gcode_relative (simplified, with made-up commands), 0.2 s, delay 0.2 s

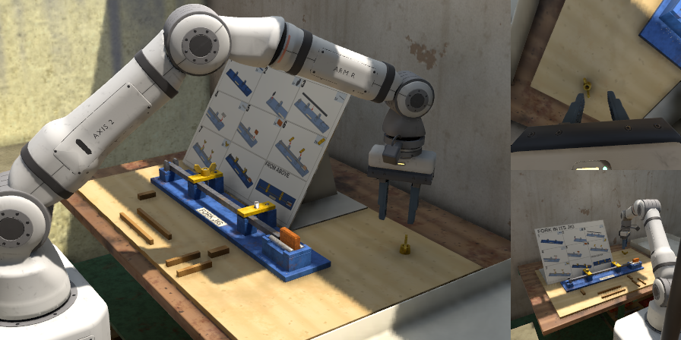R 666 -247 85, -1 1 -100, -60 80 1, 40. Base. Camera -189 -1070 632, 51 77 -37, 83 -56 0

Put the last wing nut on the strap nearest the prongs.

G91 G1 X0.8 Y-1.4 Z-1.4 A0.0 B-0.1 C0.2 S40.4
